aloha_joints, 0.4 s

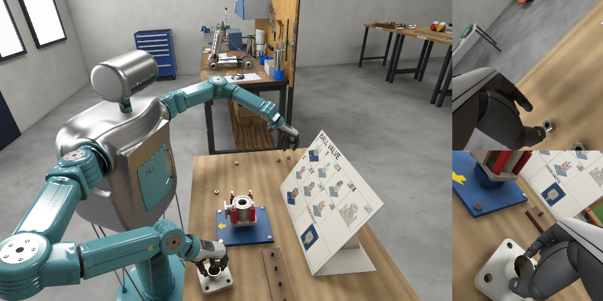R joints 99 72 -109 123 65 -40 24, 451 -252 46, 0 0 -100, 81 59 0, 19, tips 16 23 124, 16 71 125, 6 44 63. L joints 107 67 -116 86 65 -45 52, 581 468 60, 0 0 -100, -95 -30 0, 16, tips 15 -25 124, 15 -69 125, 6 -43 74. Torso joints 288. Base. Camera 675 -712 740, -29 81 -51, 95 31 -5
[1.866, 1.162, -2.021, 1.508, 1.133, -0.788, 0.911, 0.17, 0.015, -0.025, 0.124, 0.015, -0.069, 0.125, 0.006, -0.043, 0.074, 1.724, 1.258, -1.894, 2.148, 1.136, -0.703, 0.428, 0.20, 0.016, 0.023, 0.124, 0.016, 0.071, 0.125, 0.006, 0.044, 0.063, 0.288, 0.000, 0.000, 0.000]

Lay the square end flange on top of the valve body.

[1.866, 1.163, -2.020, 1.507, 1.134, -0.788, 0.910, 0.17, 0.015, -0.025, 0.124, 0.015, -0.069, 0.125, 0.006, -0.043, 0.075, 1.890, 1.185, -1.756, 2.233, 1.255, -0.957, 0.607, 0.04, 0.017, 0.040, 0.120, 0.018, 0.055, 0.121, 0.006, 0.044, 0.064, 0.288, 0.000, 0.000, 0.000]
